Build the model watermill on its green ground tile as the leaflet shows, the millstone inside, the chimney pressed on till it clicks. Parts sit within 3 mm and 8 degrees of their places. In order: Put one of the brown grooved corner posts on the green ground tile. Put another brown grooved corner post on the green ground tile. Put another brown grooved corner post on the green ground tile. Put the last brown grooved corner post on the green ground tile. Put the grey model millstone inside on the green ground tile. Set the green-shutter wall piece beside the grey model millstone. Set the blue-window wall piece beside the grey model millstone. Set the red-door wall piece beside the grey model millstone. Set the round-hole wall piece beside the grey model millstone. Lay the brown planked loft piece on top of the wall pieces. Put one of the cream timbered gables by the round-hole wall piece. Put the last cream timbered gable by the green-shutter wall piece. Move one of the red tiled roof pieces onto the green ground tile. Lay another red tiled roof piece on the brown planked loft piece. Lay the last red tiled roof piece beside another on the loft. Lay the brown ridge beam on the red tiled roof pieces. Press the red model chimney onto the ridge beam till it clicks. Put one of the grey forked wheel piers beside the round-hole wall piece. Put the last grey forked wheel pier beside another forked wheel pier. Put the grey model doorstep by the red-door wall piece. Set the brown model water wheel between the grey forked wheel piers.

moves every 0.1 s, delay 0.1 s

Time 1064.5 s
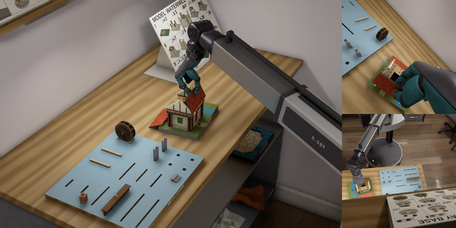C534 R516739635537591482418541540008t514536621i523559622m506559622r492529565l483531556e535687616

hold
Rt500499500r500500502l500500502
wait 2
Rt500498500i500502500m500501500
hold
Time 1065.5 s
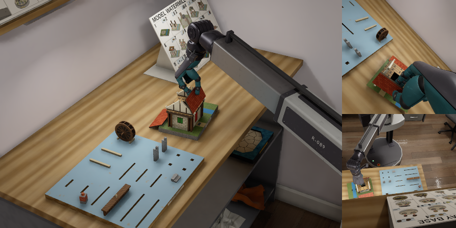C534 R516739635537591482418541540012t514534621i523560622m506561622r492529568l482531559e535687616

R499499500501500501500t501499500r500501502l500500502
R498498501502500503500i500501500l500500502
R497498501502500504500l500500502
R497498501502500505500
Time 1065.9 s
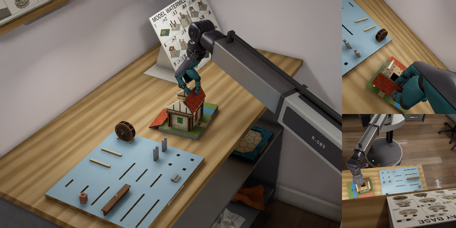C534 R516738636534592483417538540013t515533621i523561623m507561622r492529570l482530561e536687616

R497498500502500505500
R498499501502500504500
R498500501502500504500
R497500501502500504500
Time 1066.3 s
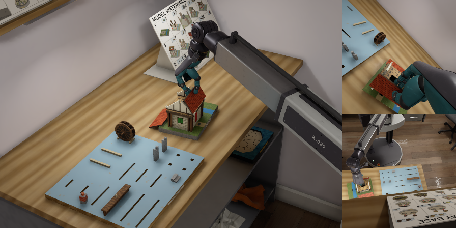C534 R515738636528595486415532541013t515533621i523561623m507561622r492530570l482530562e538687615

R497499500502500504500
R497499500501500503500
R498499501501500502500
R498499501501500502500
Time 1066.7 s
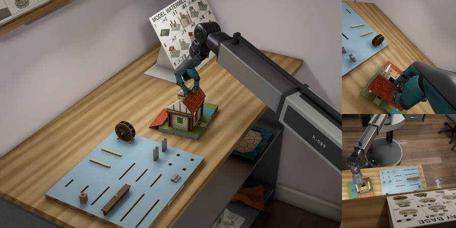C534 R513737636524596488413526542013t515533621i523561623m507561622r492530570l482530562e540687614

R498499500501500502500
R498498500
R498497500501500501500m500501500r500500501l500501502
Ri501501500m500501501r500501503l500501504
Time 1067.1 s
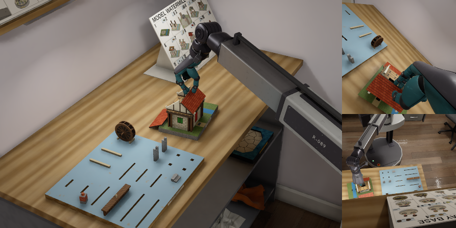C534 R513737637521597489413524542013t515533621i523561623m507561622r492530570l482530562e541687613

R499499500500500501500m500502501r500500504l500501504
Rt500499501i501502500r500500504l500501504
R499500500i500501500r500501503
Rr500501503l500501502
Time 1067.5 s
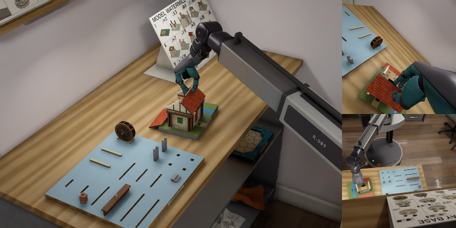C534 R513736637520597489412523542015t515532622i524563623m507563623r492530575l482532566e541687613

R499499499l500501504
R499496499
R499493500
R499492500
